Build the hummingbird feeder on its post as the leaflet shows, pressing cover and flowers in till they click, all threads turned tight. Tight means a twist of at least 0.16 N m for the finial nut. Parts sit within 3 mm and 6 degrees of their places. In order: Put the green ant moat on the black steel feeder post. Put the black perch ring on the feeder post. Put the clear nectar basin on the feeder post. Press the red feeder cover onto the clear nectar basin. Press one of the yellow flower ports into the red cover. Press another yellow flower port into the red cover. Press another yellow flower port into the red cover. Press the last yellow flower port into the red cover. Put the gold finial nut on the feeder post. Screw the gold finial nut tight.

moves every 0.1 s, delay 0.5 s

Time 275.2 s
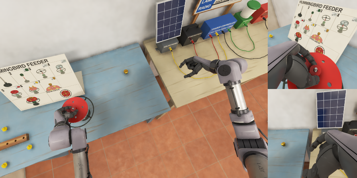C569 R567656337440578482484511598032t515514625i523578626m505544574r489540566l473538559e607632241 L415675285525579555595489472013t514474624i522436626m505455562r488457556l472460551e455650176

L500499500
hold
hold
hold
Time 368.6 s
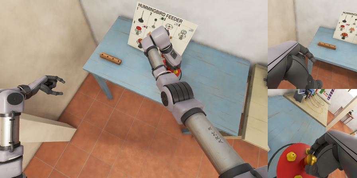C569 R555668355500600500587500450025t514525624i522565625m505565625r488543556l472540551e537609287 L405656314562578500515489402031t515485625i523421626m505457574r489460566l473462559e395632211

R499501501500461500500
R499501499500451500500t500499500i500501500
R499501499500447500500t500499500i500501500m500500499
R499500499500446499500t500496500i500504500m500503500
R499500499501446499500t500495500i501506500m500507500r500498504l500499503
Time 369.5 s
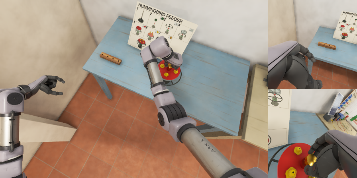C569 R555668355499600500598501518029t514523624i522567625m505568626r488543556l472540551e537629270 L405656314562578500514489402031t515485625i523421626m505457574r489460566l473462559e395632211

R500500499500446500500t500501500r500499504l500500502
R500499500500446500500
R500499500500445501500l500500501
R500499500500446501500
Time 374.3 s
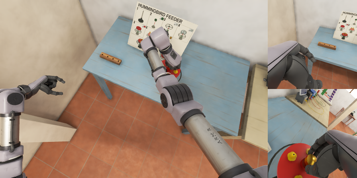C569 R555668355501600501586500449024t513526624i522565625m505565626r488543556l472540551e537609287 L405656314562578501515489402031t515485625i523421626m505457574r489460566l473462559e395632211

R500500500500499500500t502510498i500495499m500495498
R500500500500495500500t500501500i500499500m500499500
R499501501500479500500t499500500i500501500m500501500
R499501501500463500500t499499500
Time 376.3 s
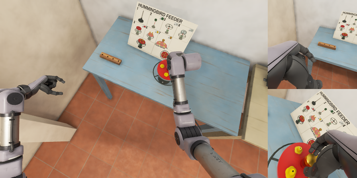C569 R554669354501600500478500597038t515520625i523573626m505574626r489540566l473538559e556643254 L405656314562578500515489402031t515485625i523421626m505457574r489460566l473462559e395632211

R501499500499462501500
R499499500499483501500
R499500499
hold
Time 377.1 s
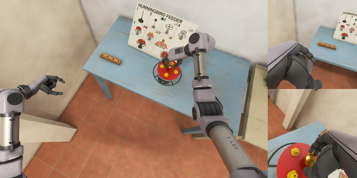C569 R554669354500600500401500512038t515520625i523573626m505574626r489540566l473538559e571627275 L405656314562578500515489402031t515485625i523421626m505457574r489460566l473462559e395632211

Rt500501500i499493500m500494500
Ri500498500m500494500
Rt500505499i500496499m500498499
Rt502523493i499489496m500492496r500500498l500500498
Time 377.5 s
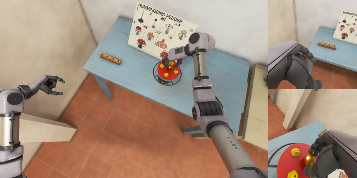C569 R555669354500600500401500512033t515522625i522570626m505571626r489540566l473538559e571627275 L405656314562578500515489402031t515485625i523421626m505457574r489460566l473462559e395632211

Rt504535487i499483494m500487493r500500497
Rt504533488m500486494l500500497
R500499500500501500500i499482494r500500497
R500500500500516500500r500500497l500500498
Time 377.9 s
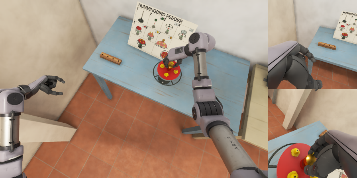C569 R554668354500600500401500512027t515523625i522566626m505565626r489540566l473538559e571627275 L405656314562578500515489402031t515485625i523421626m505457574r489460566l473462559e395632211

R500500501500537500500l500500498
R500500500500548500500t504532488m500486494r500500497l500500498
R499500501500552500500t505536485i498480492m500484492l500500498
R500500501501553500500t506540482i498478491m500481491r500501497l500501498
R500500501501552500500t506542480i498477491m500480491l500501498
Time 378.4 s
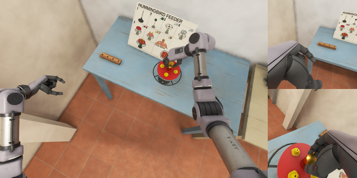C569 R555669354500600500401500516024t514526624i522565626m505565625r489540562l473538556e572629273 L405656314562578500515489402031t515485625i523421626m505457574r489460566l473462559e395632211

R500500501500553500500m500481491r500501498l500501498
R500500501500552499500r500501498
R500500501500552499500t507542480l500501499
R500500501500552499500
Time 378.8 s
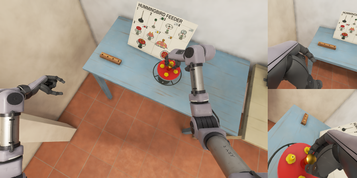C569 R554669354500600499429501571024t514526624i522565626m505565625r489540559l473538554e570638261 L405656314562578500515489402031t515485625i523421626m505457574r489460566l473462559e395632211

R501500501499551499500
R501500501499553499500
R501500501499553499500
R500500501499552499500
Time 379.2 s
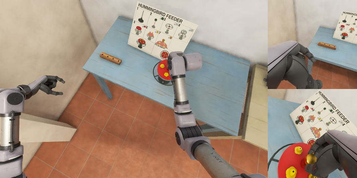C569 R554669354499600500500500600023t514527624i522565626m505565625r488541557l473539552e554643253 L405656314562578500515489402031t515485625i523421626m505457574r489460566l473462559e395632211

R500500500499553499500
R501500500499553499500
R501500500499550500500
R501501500499547500500
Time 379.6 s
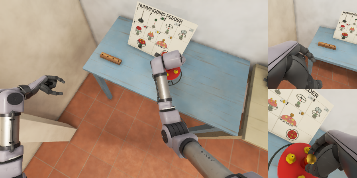C569 R555669355498600500570501571023t514527624i522565626m505565625r488542556l472539551e541639258 L405656314562578500515489402031t515485625i523421626m505457574r489460566l473462559e395632211

R500500498498538500500t513542480m500479490r500501500l500501499
R500500497499520500500
hold
Rt517542480m500478490
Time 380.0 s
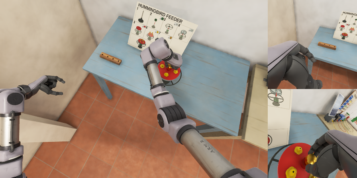C569 R555669355500600501600500500023t512527624i522564625m505566625r488542556l472539551e536626273 L405656314562578501515489402031t515485625i523421626m505457574r489460566l473462559e395632211

hold
R499499499t510525492i499487496m500488495
R499497499t500503500i500499500m500499500
R500494500500497501500t499500500i500500499m500501500
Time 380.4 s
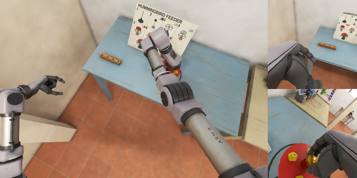C569 R555670354501600501587500451022t507527624i522563625m505566625r488543556l472540551e538610285 L405658312562578501515489402031t515485625i523421626m505457574r489460566l473462559e396634208

R500490500500492500500t499500500i500500499m500502500
R500487500500488500500t499500499
R500486500500485500500i500501500m500501500
R502486500501483501500t503496500i500504501m500505500r500498504l500498504
R505486498501482501500t505494500i501508500m500508500r500499505l500499504
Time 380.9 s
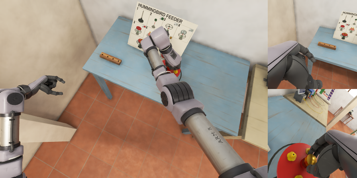C569 R555669355501600500587500451024t509526624i522565626m505565625r488543556l472540550e537609287 L405656314562578500515489402031t515485625i523421626m505457574r489460566l473462559e395632211

R508489496502483502500t505492501i501510500m500510500r500499506l500499504
R512491495503483504500t504491500i501511500m500511500r500499506l500499505
R515494494504483505500t502490500i501511500m500511500r500499505
R517495494505483505500t501489500i501511500m500511500l500499504
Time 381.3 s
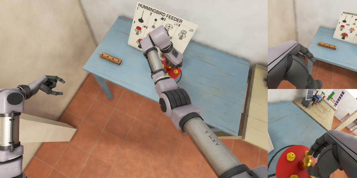C569 R555662355500600500595500469026t508525624i522566625m505568625r488543556l472540550e537618280 L405656314562578500515489402031t515485625i523421626m505457574r489460566l473462559e395632211

R517496493505484506500t501489500i501511500m500511500
R518496494504484506500t500489500i501511500m500511500
R518496494504485506500t500492500i501508500
R518496494505485506500t500495500m500503500
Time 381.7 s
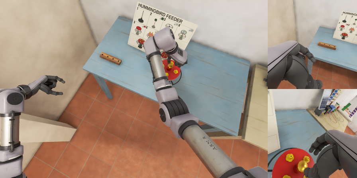C569 R558658353495600503600505492044t514517624i523576625m505578625r489541562l473539555e539625274 L405656314562578500515489402031t515485625i523421626m505457574r489460566l473462559e395632211

R519496493505484506500
R518495493505483506500m500499500
R517495494505484506500
R518496494504484507500
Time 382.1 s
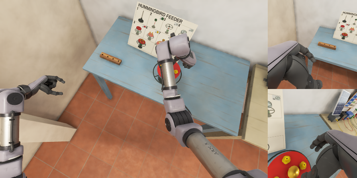C569 R566656351484598507597514521075t515503624i525591625m505594625r489540566l473538559e549636265 L405656314562578500515489402031t515485625i523421626m505457574r489460566l473462559e395632211

R518496494504484507500
R519495494505484506500
R518496494505484506500
R518496494505484507500
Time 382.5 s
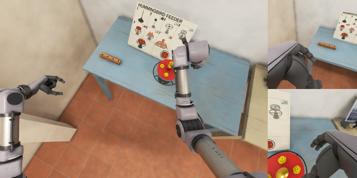C569 R573654348474596509589520542080t515499624i525594625m505595625r489540566l473538559e559640260 L405656314562578500515489402031t515485625i523421626m505457574r489460566l473462559e395632211

R518496495504484507500
R518496495504484507500
R516496495504486507500
R513497496504490505500
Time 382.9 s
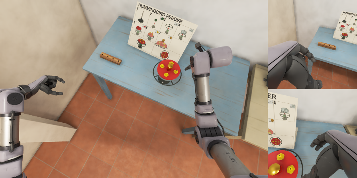C569 R580652345463593508574523564080t515499624i525594625m505594625r489540566l473538559e579641253 L405656314562578500515489402031t515485625i523421626m505457574r489460566l473462559e395632211

R509498498503493504500
hold
hold
hold
